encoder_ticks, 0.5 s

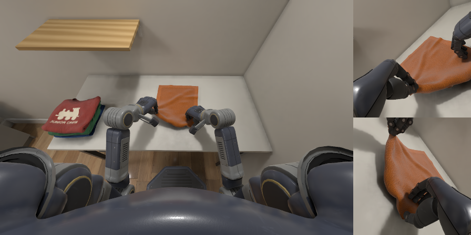R joints -7 -1 -5 119 13 -80 -18, 401 -81 19, 4 3 -100, 84 54 5, 29, tips 14 24 124, 21 69 125, 4 67 125, -12 68 122, -28 70 109. L joints -1 0 -7 128 11 -80 -7, 421 107 82, 18 -13 -98, -93 31 -21, 0, tips 11 -44 125, 20 -47 125, 4 -59 127, -13 -48 122, -27 -49 109. Torso joints 520. Base. Head 0 60. Camera 98 0 585, 50 0 -87, 0 -100 0
1970,2036,1987,3406,2199,1134,1838,29,14,24,124,21,69,125,4,67,125,-12,68,122,-28,70,109,2036,2048,1971,3501,2175,1143,1969,0,11,-44,125,20,-47,125,4,-59,127,-13,-48,122,-27,-49,109,520,0,0,2048,2047,2730

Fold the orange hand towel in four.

1973,2024,1990,3408,2202,1140,1831,15,15,30,124,21,60,125,4,58,125,-12,58,122,-27,61,109,2036,2049,1971,3501,2175,1142,1969,0,19,-75,111,19,-32,117,5,-46,121,-13,-48,121,-27,-49,109,520,0,0,2048,2046,2728
